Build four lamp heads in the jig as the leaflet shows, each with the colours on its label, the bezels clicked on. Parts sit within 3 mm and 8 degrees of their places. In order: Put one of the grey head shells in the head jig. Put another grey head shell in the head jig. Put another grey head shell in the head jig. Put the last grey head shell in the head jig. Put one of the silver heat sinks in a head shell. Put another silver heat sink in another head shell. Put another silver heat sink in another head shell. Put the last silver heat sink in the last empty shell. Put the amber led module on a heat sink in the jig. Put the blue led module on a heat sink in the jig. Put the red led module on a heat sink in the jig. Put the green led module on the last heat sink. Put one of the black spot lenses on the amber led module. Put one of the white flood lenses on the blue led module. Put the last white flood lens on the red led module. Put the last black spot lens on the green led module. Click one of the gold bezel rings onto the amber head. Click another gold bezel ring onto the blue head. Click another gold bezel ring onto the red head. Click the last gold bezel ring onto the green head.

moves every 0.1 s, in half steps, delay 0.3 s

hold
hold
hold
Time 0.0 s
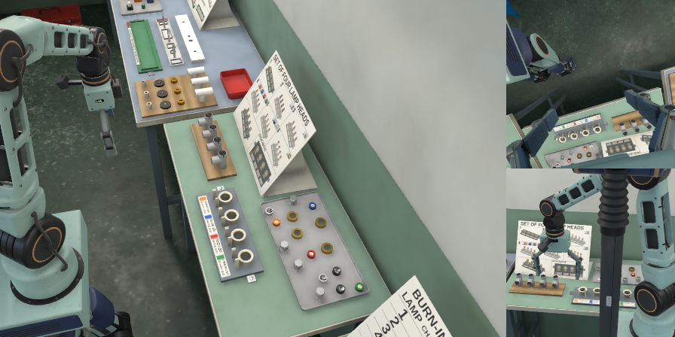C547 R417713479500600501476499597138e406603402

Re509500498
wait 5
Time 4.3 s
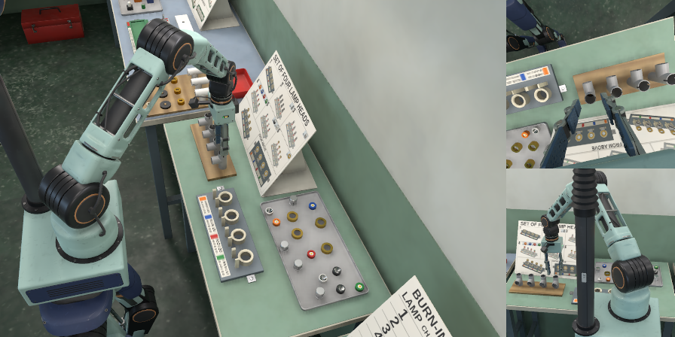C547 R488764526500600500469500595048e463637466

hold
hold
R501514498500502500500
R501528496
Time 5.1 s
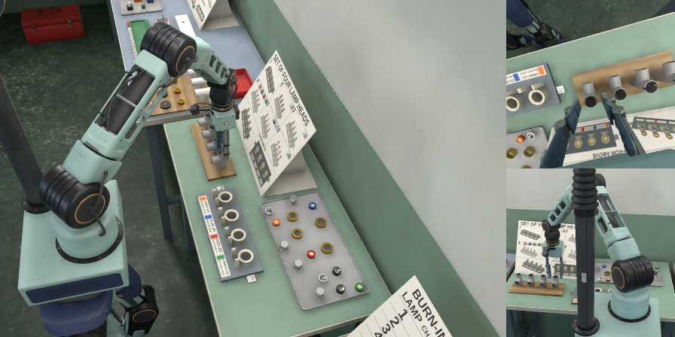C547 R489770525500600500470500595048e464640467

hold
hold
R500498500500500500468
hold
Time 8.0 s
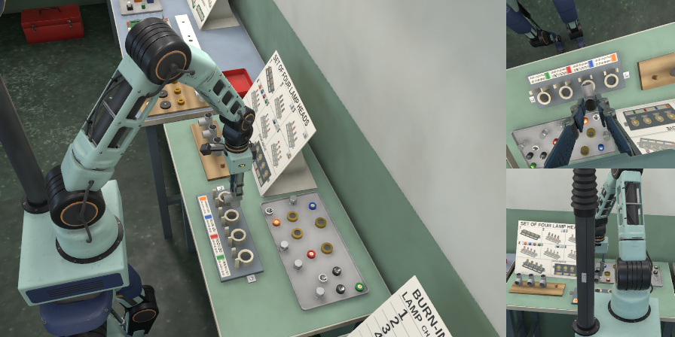C547 R501758469500600500471500596025e465618432

R523502403
R518516424
R511528449
R506532477
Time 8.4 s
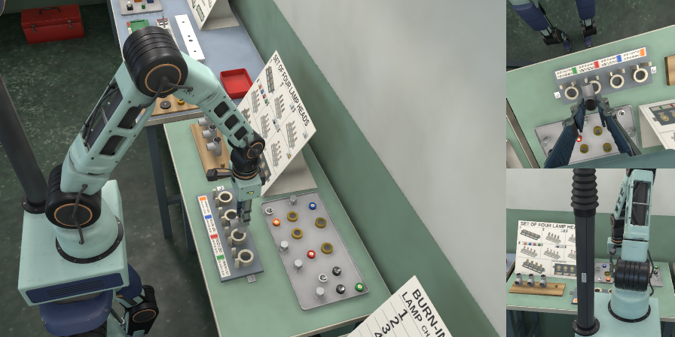C547 R507758444500600501471499596025e465616417

R502526492
R500516500
hold
R500502500
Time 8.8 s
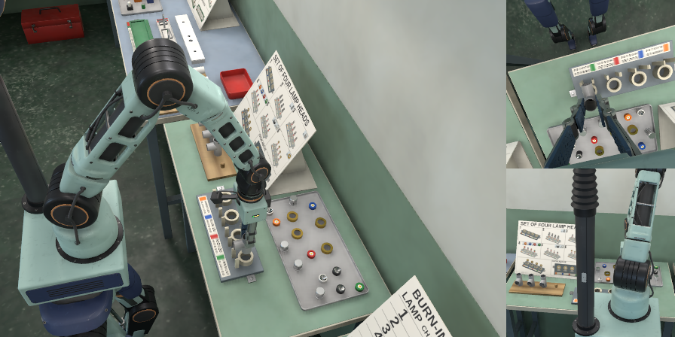C547 R509763434499600500471500596025e469618415

hold
hold
hold
R498502499
R496506499
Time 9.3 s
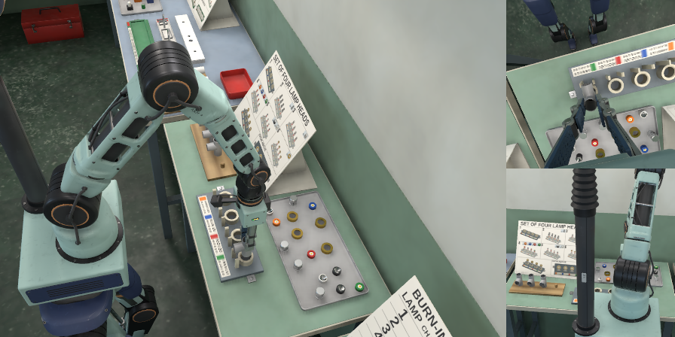C547 R509765434500600500471500596025e471619416

R496510499
R498510499
R500510500
R500510500
R500510500
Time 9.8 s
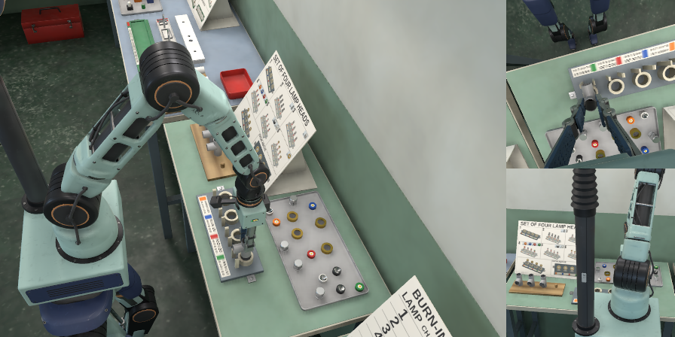C547 R508766434500600500471500596025e471620416

R500510500
R500510500
R500510500
R500508500
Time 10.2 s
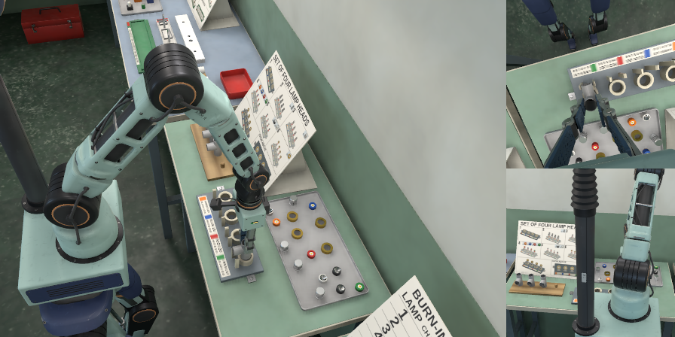C547 R508768434500600500471500596025e473621417

R500510500
R500510500
R500510500
R500506500
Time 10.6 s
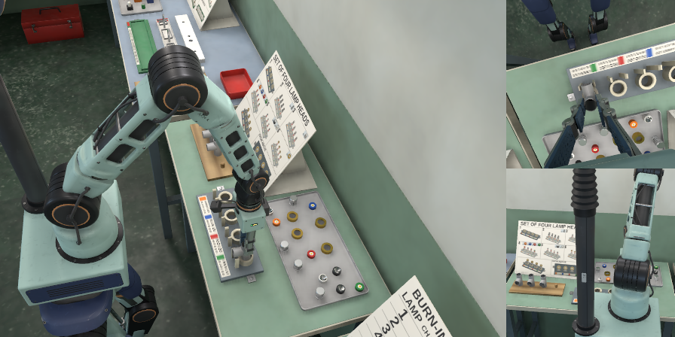C547 R508770434500600500471500596025e474622417

hold
hold
R500500500500500500523
hold
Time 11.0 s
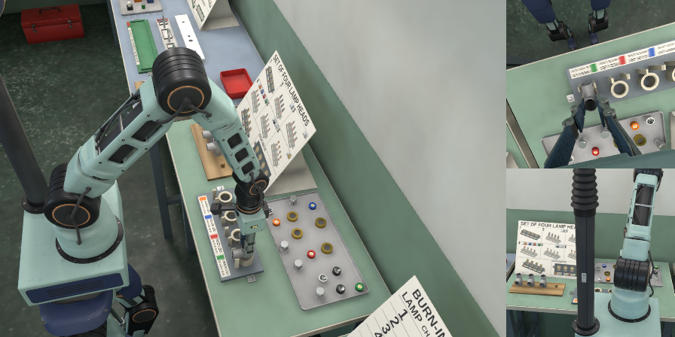C547 R508772434500600500471500596025e476623418

hold
hold
hold
hold
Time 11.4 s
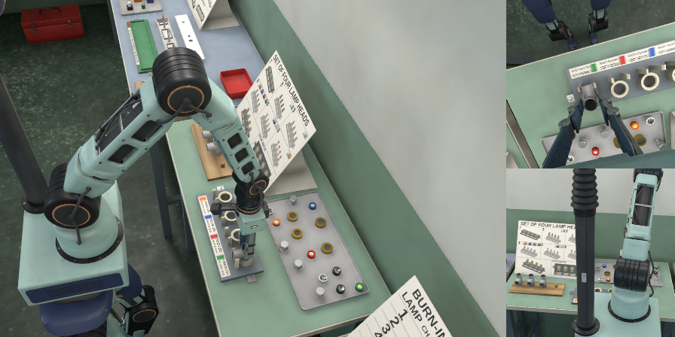C547 R508772434500600500471500596041e476623418

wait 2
R500492500
R500482500
R500472500
R499466504
R494464523
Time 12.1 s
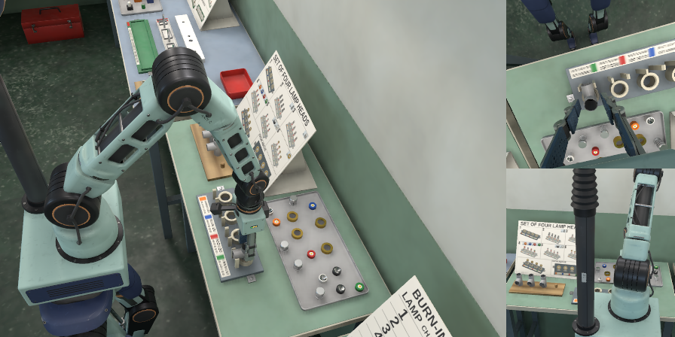C547 R508772434500600500471500596048e475623418

R489466549
R482478576
R477492595
R475498605
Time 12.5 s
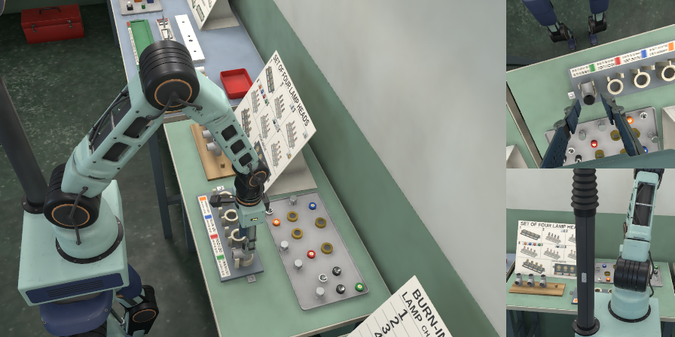C547 R508765436500600500471500596048e470619417

R474498607
R475498605e495512550
R477500606e498516549
R477498606
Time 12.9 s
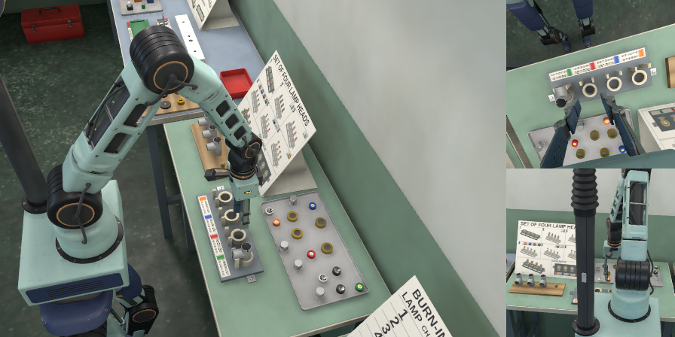C547 R503762459500600500471500596048e466619431

R474498607
R474498607
R475498603
R475498603
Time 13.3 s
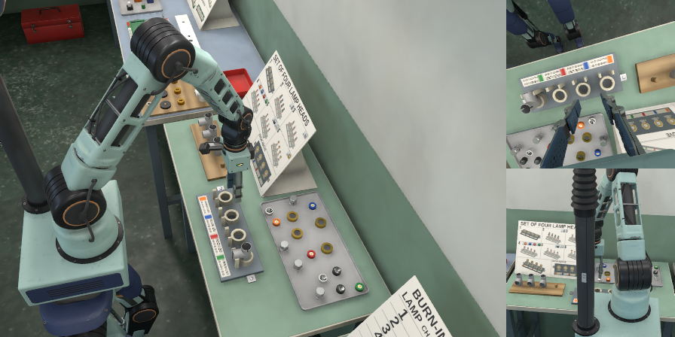C547 R498761479500600500471500596048e465621440

R474498607
R475498605
R475498605
R475500603
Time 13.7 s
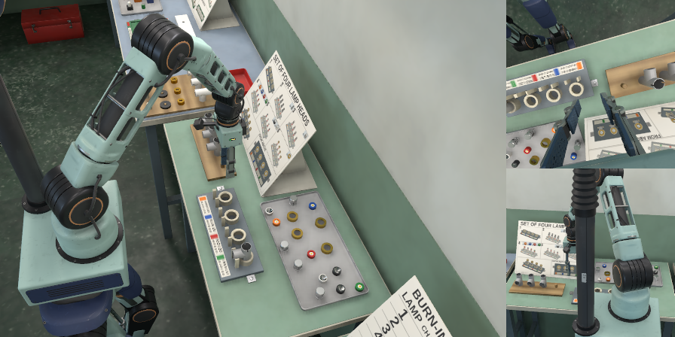C547 R492761505499600500471500596048e463628455

R476500601501500498500
R480506586
R485512566
R492520537
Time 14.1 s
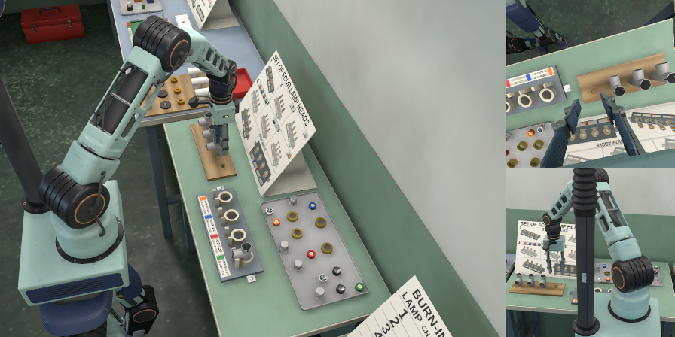C547 R487760529499600499471500596048e459637468

R498522514
R501516504
R500508500
hold
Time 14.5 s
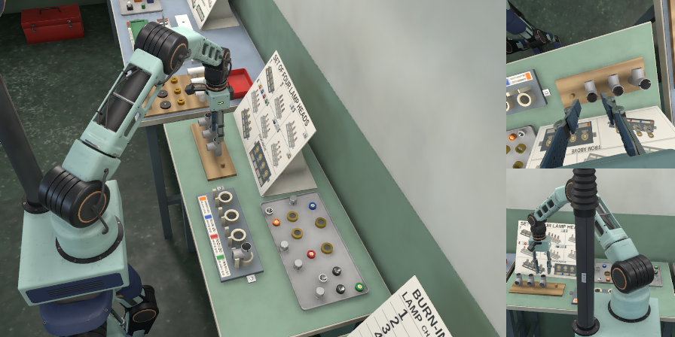C547 R484762541500600499471501596048e458644474

hold
hold
hold
R500514500
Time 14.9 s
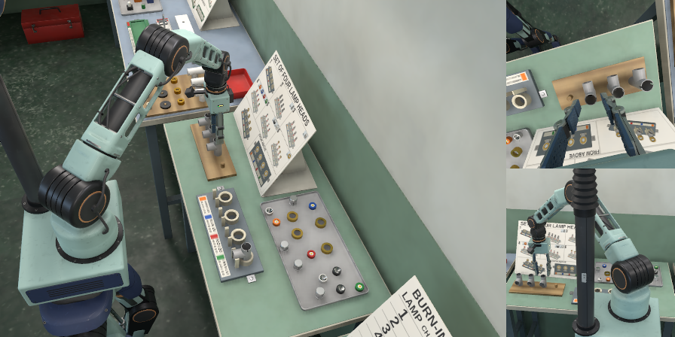C547 R484765541500600500471500596048e458645475

R500530500500502500500
R500534500
R500528500
R500516500
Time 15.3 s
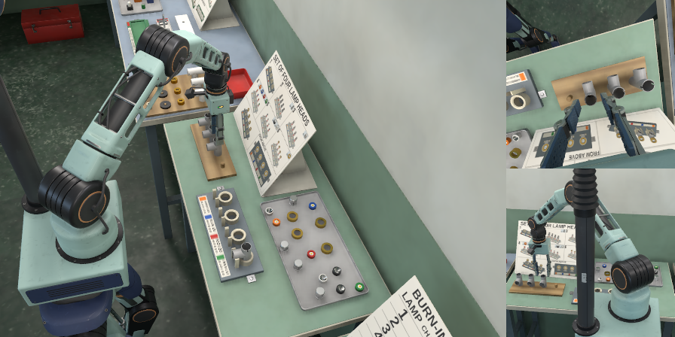C547 R484767541500600500471500596048e459645475

R501508498
hold
R500502500
R500500500500500500468
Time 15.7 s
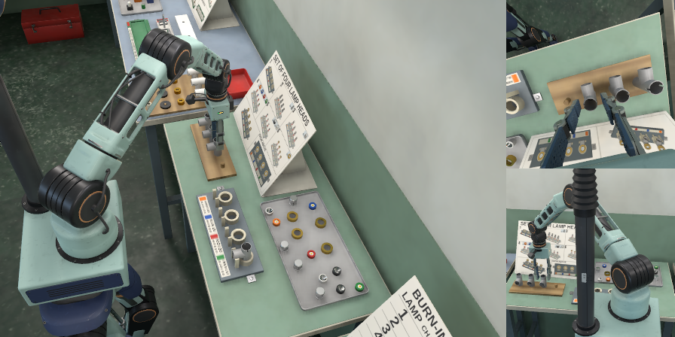C547 R484772541500600500471500596048e459649477

hold
hold
hold
hold
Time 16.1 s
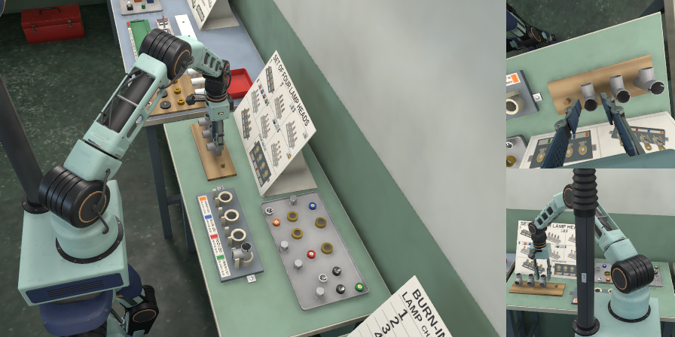C547 R484772541500600500471500596036e459649477

hold
hold
hold
R500490500
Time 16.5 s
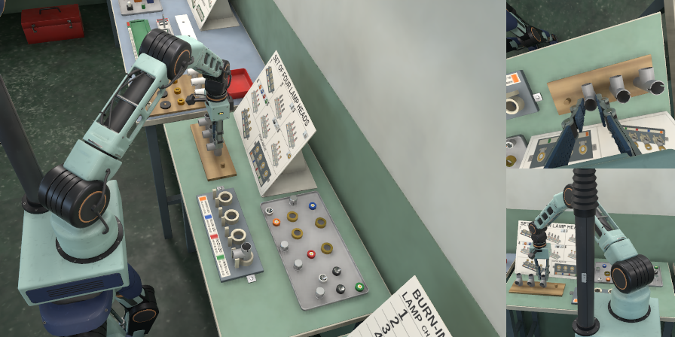C547 R484772541500600500471500596025e459649477

R500478500e505488489
R500466500
R501460496
R504458478
R511462451
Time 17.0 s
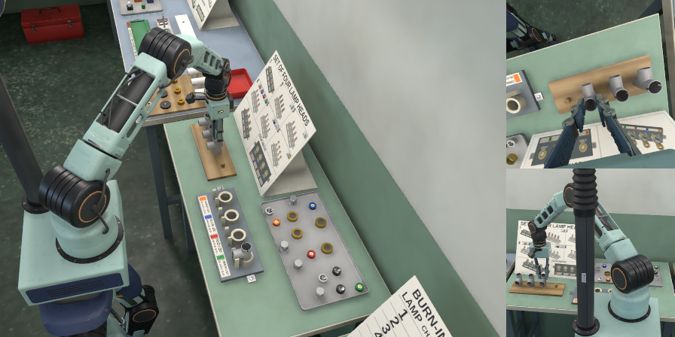C547 R484770541500600500471500596025e460648476

R518472424
R520484406499500502500
R522490400
R522492398
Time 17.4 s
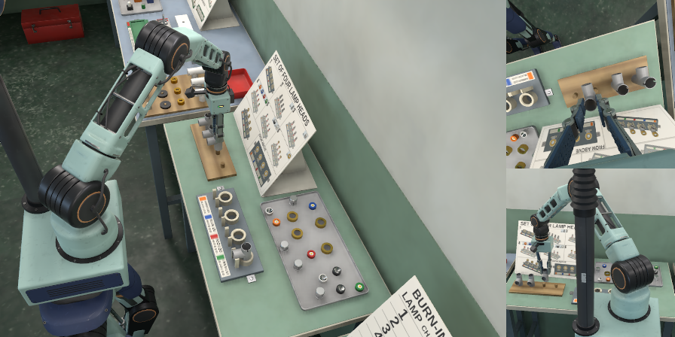C547 R485761535501600500471500596025e459640470

R522492398
R523494396
R522494398
R522496398
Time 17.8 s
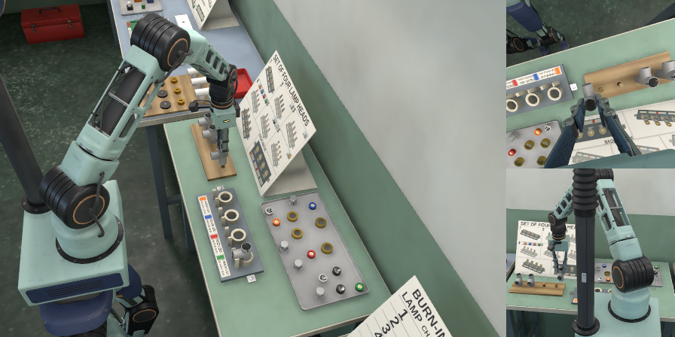C547 R490758511500600501471499596025e461627454

R522498398
R522498398
R523498396
R525500397
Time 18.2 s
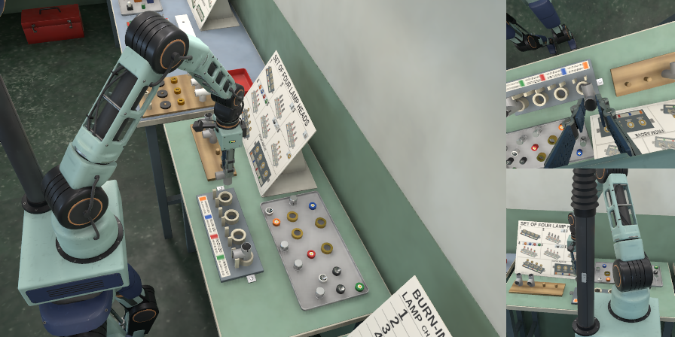C547 R495758489500600500471500596025e462620442

R524500401
R520502406
R514516429500500500500
R510532455
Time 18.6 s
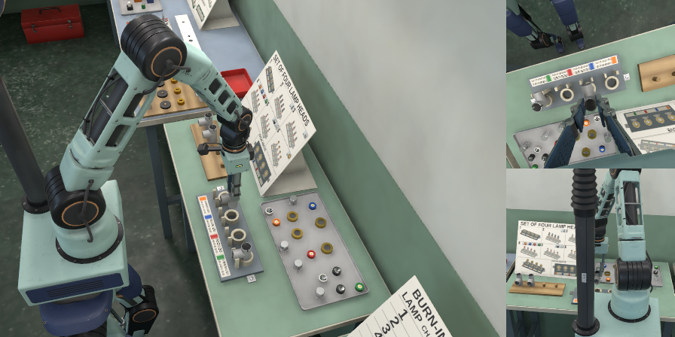C547 R500757466500600500471500596025e463616430

R506534479
R502526494
R500514500
R500506500
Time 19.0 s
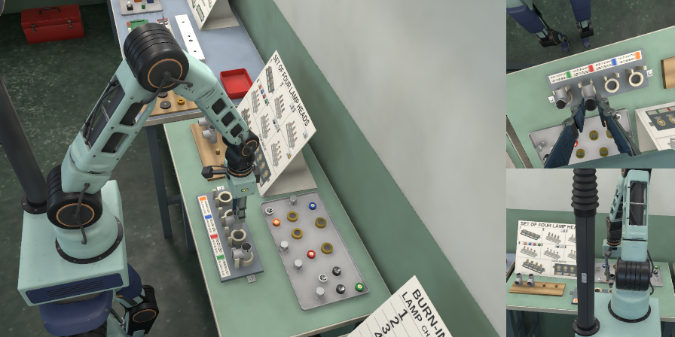C547 R503761453500600501471499596025e466617426

R500502500
hold
hold
hold
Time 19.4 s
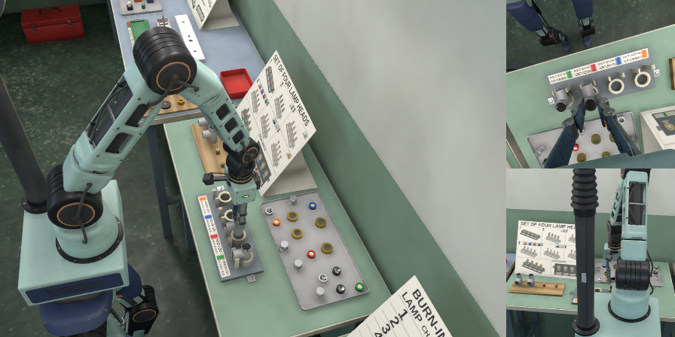C547 R503765452500600500471500596025e468619427

R500504500
R500508500
R502510501
R502510501
R500510500
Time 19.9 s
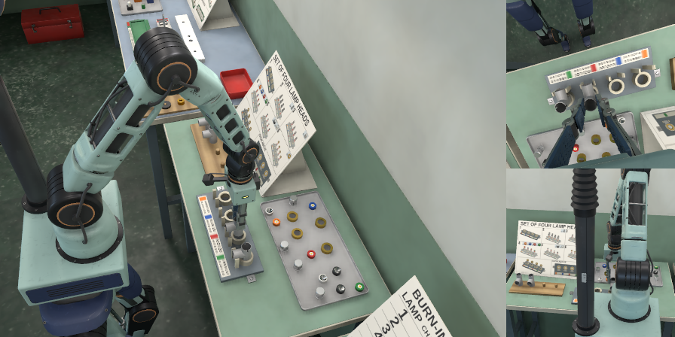C547 R503766452500600500471500596025e468619427

R498510499
R498510499
R500510500
R499510502
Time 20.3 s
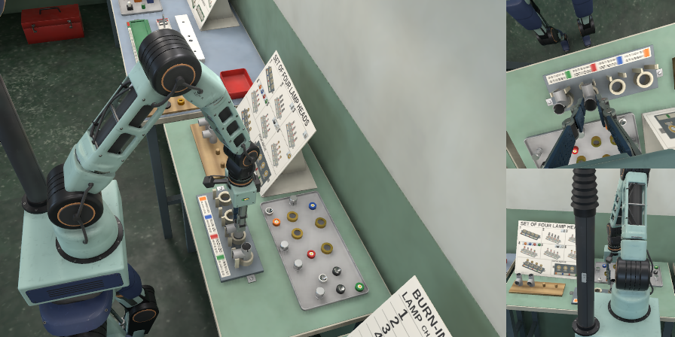C547 R503768452500600500471500596025e470621428

R499510502
R500510500
R501510498
R500508500
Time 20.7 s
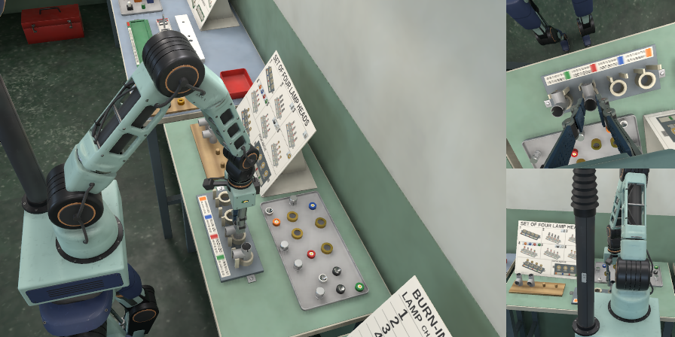C547 R503770452500600500472500596025e471622429

R500508500
R500506500
hold
hold
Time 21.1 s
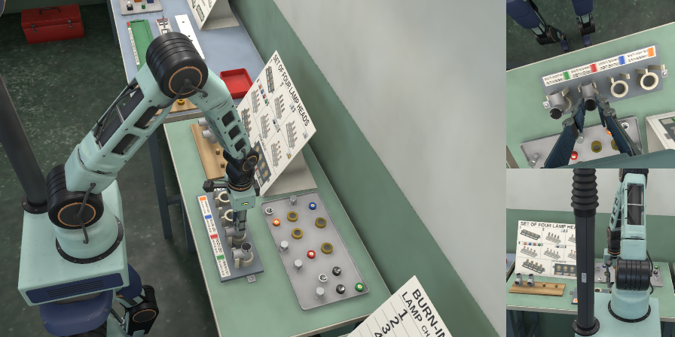C547 R503772452500600500472500596025e473624430

R500500500500498500523
hold
hold
hold
hold
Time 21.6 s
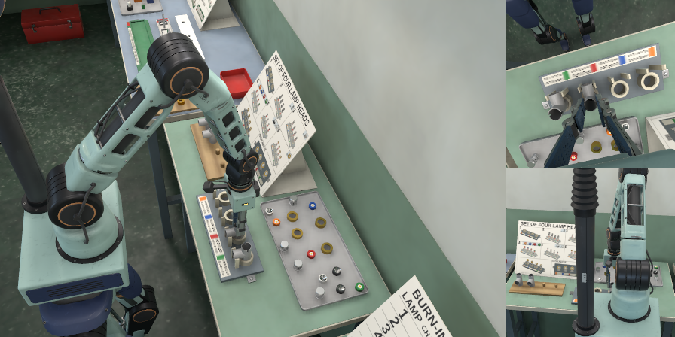C547 R503773452500600500471500596025e473624430

hold
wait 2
R500490500
R500480500
R500472500
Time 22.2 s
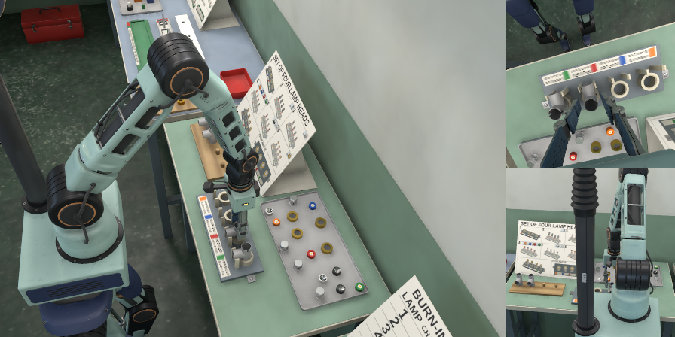C547 R503773452500600500471500596048e473624430

R501466504
R496464524
R489466549
R482478576e484496529
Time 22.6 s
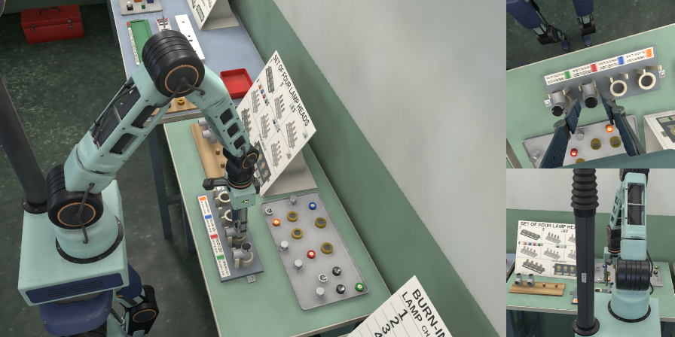C547 R503769452500600500471500596048e471621429

R477492595e493508544
R476500601
R475500605
R475498605500502500500
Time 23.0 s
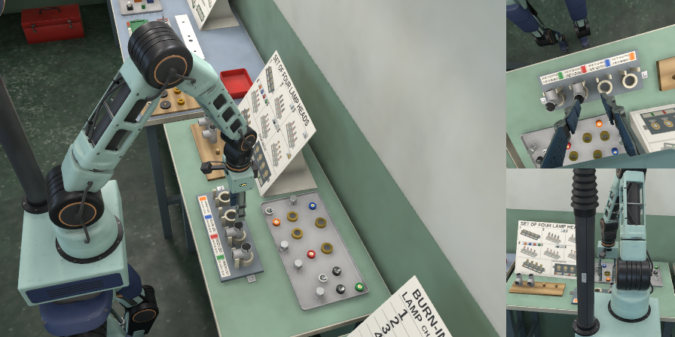C547 R501762462500600500471500596048e466618431

R475498605
R475498603
R478498602
R476498601
